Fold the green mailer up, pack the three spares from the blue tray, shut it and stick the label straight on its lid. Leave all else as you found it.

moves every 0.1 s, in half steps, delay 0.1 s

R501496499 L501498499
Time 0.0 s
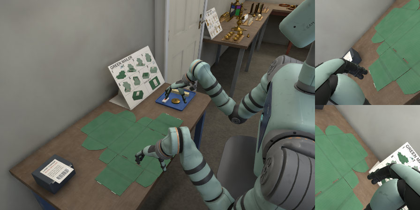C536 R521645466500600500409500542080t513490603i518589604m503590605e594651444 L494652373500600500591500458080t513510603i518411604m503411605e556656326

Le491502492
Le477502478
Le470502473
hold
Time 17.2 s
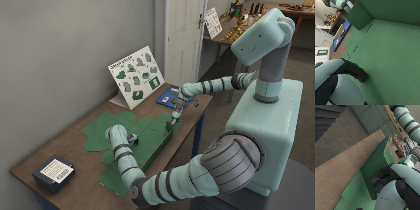C536 R521692472484599500449492414030t513510591i513569591m505537562e608637498 L466696433489599509446501416070t512502604i515420605m503420605e488654346

R459492463
R468496454
R480500451
R490502452
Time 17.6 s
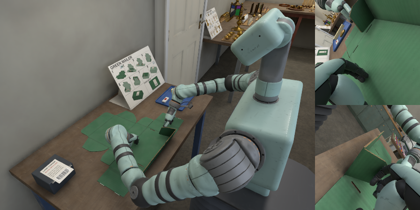C536 R512690464484599500449492414030t513510591i513569591m505537562e599639496 L466696433489599509446501416070t512502604i515419605m503420605e488654346

R500502452
R506504455
R511506462i500501500
R512506471
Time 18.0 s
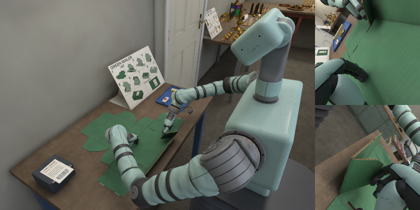C536 R511691454484599501449492414030t513510591i513569591m505537562e597642495 L466696433489599509446501416070t512502604i515419605m503420605e488654346

R510506479
R509506485
R501492504
R490474525
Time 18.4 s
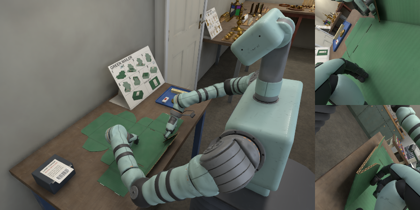C536 R514693449484599501449492414031t513510591i513570591m505537562e598643494 L466696433489599508446501416070t512502604i515419605m503420605e488654347

R490460543
R496452555
R513450556i500499500
R526448547
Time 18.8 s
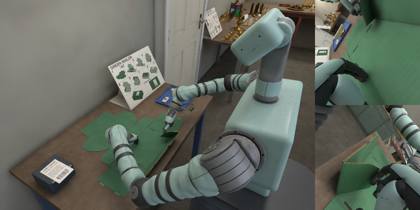C536 R512686458484599500449492414031t513510591i513570591m505537562e599638497 L466696433489599508446501416070t512502604i515419605m503420605e488654347

R531450532
R527452516
R515470538493498504500
R501490578486498512500
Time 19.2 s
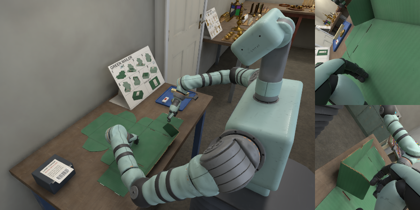C536 R519675465484599500449492414030t513510591i513569591m505537562e606629502 L466696433488599508446501416070t512502604i515419605m503420605e488654346

R495508599485498514500
R494520600487496513500
R494542585489498509500
R496564570
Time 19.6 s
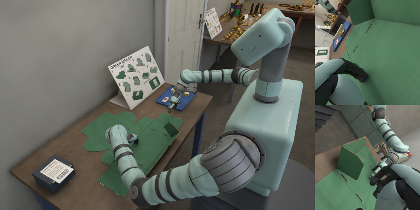C536 R518676484475596490452478415030t513510591i513569591m505537562e609631501 L466696433488599508446501416070t512502604i515419605m503420605e488654346

R496574553499500503500
R497572535
R499550517
R499520503
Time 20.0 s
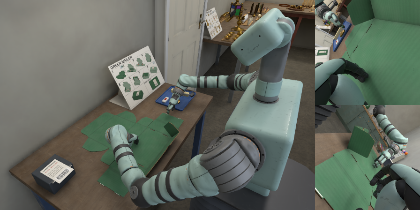C536 R517690497471595486454474415030t513510591i513569591m505537562e603639497 L466696433489599508446501416070t512502604i515419605m503420605e488654346

hold
hold
hold
hold
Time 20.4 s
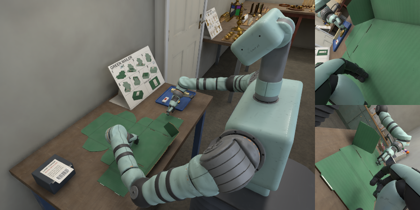C536 R518693497472595487453474415030t513510591i513569591m505537562e602640496 L466696433489599509446501416070t512502604i515419605m503420605e488654346

hold
R498498497
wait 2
R496514498499500498500
R494528494
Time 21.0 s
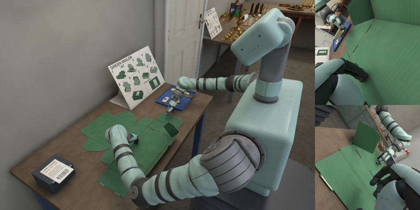C536 R517693497472595487453475415030t513510591i513569591m505537562e602640496 L466696433489599508446501416070t512502604i515419605m503420605e488654346

R493524493
R495514492
R493506490
R491502487
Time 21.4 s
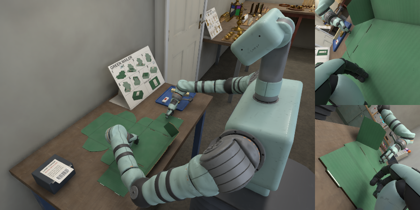C536 R516698496472595486453474415030t513510591i513569591m505537562e600643494 L466696433489599508446501416070t512502604i515419605m503420605e488654346

Rt500499500
R495500492
R495494492t500501500
R496488493
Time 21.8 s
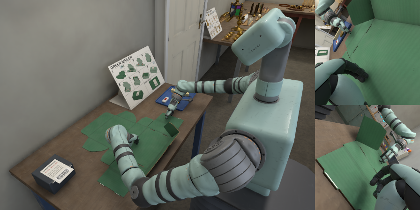C536 R516698495473595487453475415032t513508591i513569591m505537562e600643494 L466696433489599509446501416070t512503604i515420605m503420605e488654347

R496480493t500503500
R496472491t500504499
R495466489
R492466488
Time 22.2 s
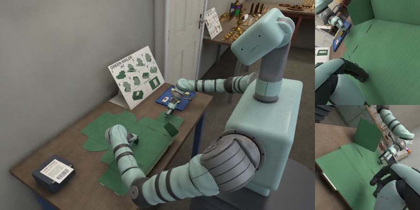C536 R515695495473595487453475415034t513507592i513569591m505537562e601641495 L466696433489599509446501416070t512503604i515420605m503420605e488654346

R490466485t499505498
R488466482t499505498
R488470482
R490480485t499504498
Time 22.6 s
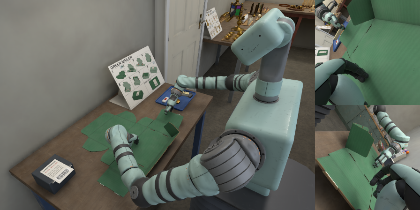C536 R514688493473595487453475415031t513509591i513569591m505537562e602638497 L466696433489599509446501416070t512503604i515420605m503420605e488654346

R501510502
R513540520
R514552522
R510548515t500500499
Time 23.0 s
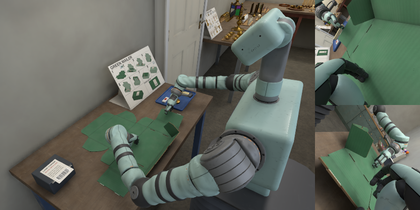C536 R515690494473595487453475415028t512512590i513569591m505537562e602639497 L466696433489599509446501416070t512503604i515420605m503420605e488654346

R502534503t500499500
R497520495t500497501
R491510487
R488500482
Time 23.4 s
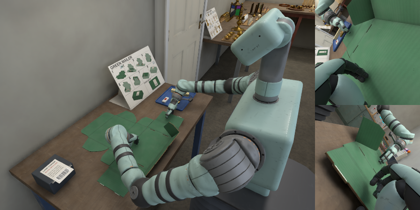C536 R516698496472595486453474415028t512512590i513569591m505537562e600643494 L466696433489599509446501416070t512502604i515419605m503420605e488654346

R492488484t500499500
R493476490
R493466490e503480512
R491458487
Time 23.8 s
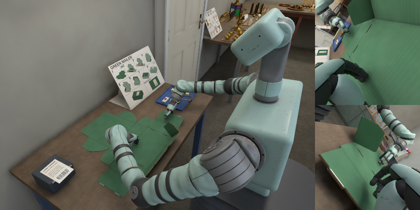C536 R514696493473595487453475415030t512510591i513569591m505537562e600643494 L466696433489599509446501416070t512502604i515419605m503420605e488654346

R488456482
R485458477t500499500
R483462470
R481468467
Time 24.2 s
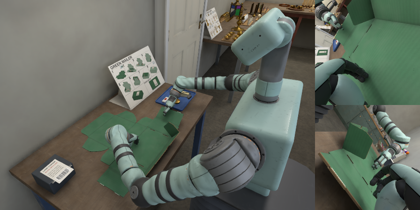C536 R512687489473595487453475415031t513509591i513569591m505537562e601638497 L466696433489599509446501416070t512502604i515420605m503420605e488654346

R476472463
R475478462
R476484460t501501500
R480488465
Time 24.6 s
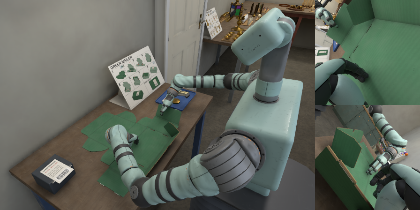C536 R508681482473595487453475415032t513508591i513569591m505537562e599637497 L466696433489599509446501416070t512503604i515420605m503420605e488654346

R492482488
R509478513t500502500
R520488535
R527498545
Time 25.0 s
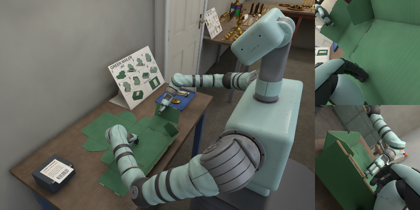C536 R506678480472595487453475415031t513509591i513569591m505537562e598636498 L466696433489599509446501416070t512503604i515420605m503420605e488654347

R519486533t499501499
R504470517
R464478507
R428498507t499500500
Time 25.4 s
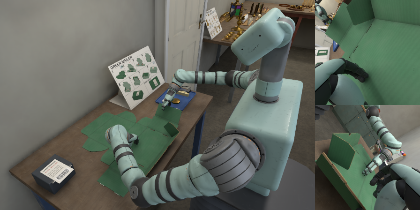C536 R510675487472595486453474415030t513510591i513569591m505537562e601633500 L466696433489599509446501416070t512503604i515420605m503420605e488654346

R418518506t499499500
R424532504
R440552503
R453566502
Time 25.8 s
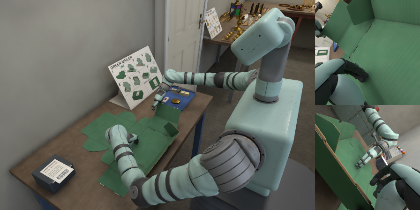C536 R495678489473595486453474415031t513509591i513569591m505537562e584635495 L466696433489599509446501416070t512503604i516420605m503420605e488654346

R467568500
R480558499t501500500
R492534498
hold
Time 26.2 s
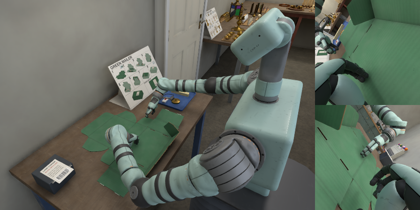C536 R487692489473595486453474415031t512510591i513569591m505537562e571639487 L466696433489599509446501416070t512502604i516419605m503420605e488654346

hold
hold
hold
R500512500
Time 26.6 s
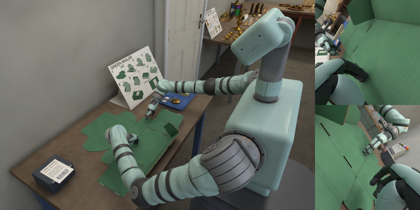C536 R487694489473595487453475415031t513510591i513569591m505537562e570639487 L466696433489599509446501416070t512502604i515419605m503420605e488654346

R498524501
R498522497
R497514492
R493506490
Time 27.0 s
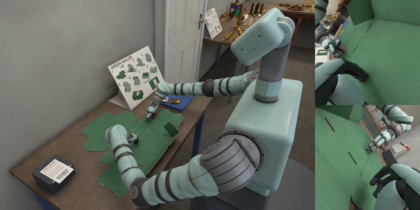C536 R486698489473595486453474415031t513510591i513569591m505537562e568640485 L466696433489599509446501416070t512502604i515419605m503420605e488654346

R491502487
R494502487
R497500492
R497496495
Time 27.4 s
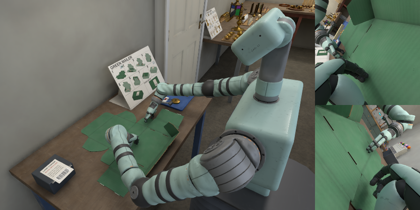C536 R486698488473595487453475415032t512509591i513569591m505537562e567640484 L466696433489599509446501416070t512503604i515420605m503420605e488654346

R497490495
R497482492
R497478492
R496476491
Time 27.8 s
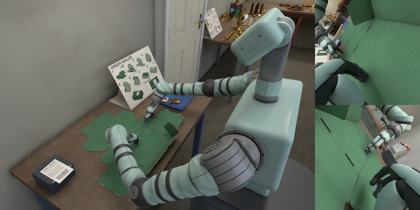C536 R485696487473595487453475415033t513508591i513569591m505537562e568640485 L466696433489599509446501416070t512503604i515420605m503420605e488654346

R495474489t500503499e506488513
R493472486e505488511
R492472484t500504499
R491472482
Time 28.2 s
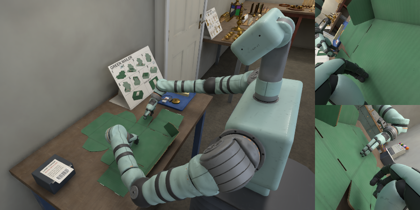C536 R485691486473595487453475415033t513508591i513569591m505537562e570638487 L466696433489599509446501416070t512503604i515420605m503420605e488654346

R492480484
R500502500t500504499
R510524519
R514538522
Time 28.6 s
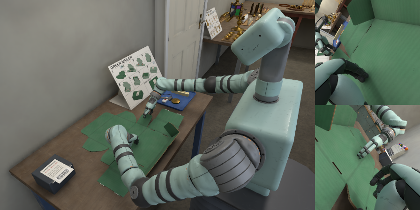C536 R485689486473595487453475415030t512511591i513569591m505537562e571637488 L466696433489599509446501416070t512503604i515420605m503420605e488654346

R511542517t500499500
R503534505t500498500
R497520495
R493508486t500498500
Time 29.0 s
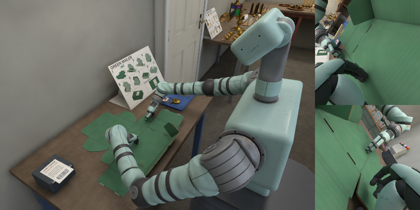C536 R486697489472595486453474415029t513511591i513569591m505537562e568640485 L466696433489599509446501416070t512502604i515419605m503420605e488654346

R490500481
R490488485
R493478490
R494468487
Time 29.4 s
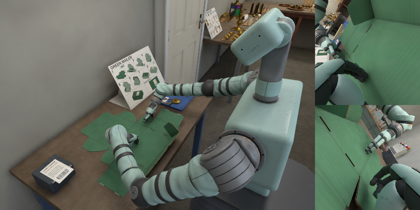C536 R484697486473595487453475415031t512509591i513569591m505537562e568640484 L466696433489599509446501416070t512502604i515419605m503420605e488654346

R491462482
R486460475
R483460470
R478464462
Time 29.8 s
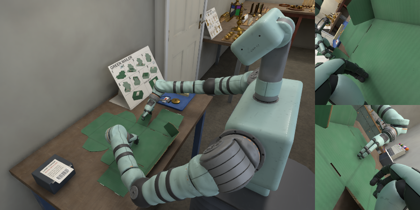C536 R482689482473595487453475415031t512509591i513569591m505537562e570639487 L466696433489599509446501416070t512502604i515419605m503420605e488654346

R473470455e484488498
R470478450t501500500
R469488449
R469502449
